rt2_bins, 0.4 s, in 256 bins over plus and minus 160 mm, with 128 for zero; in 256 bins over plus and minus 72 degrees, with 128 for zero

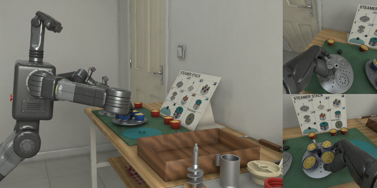R 452 -51 77, 29 59 -75, 90 -44 0, 34, tips 15 13 124, 15 78 125, 6 45 63, -10 43 56, -22 41 51. L 466 272 97, 32 -57 -76, -87 -49 0, 24, tips 15 -19 125, 15 -74 125, 6 -44 74, -10 -40 66, -22 -39 60. Base. Camera -44 -1500 443, 37 91 -17, 93 -38 0

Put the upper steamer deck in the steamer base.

0 130 127 118 128 128 128 207 129 137 125 129 120 125 128 128 128 128 128 128 128 128 128 134 115 105 128 128 128 190 128 128 128 128 128 128 128 128 128 128 128 128 128 128 128 128 128 128
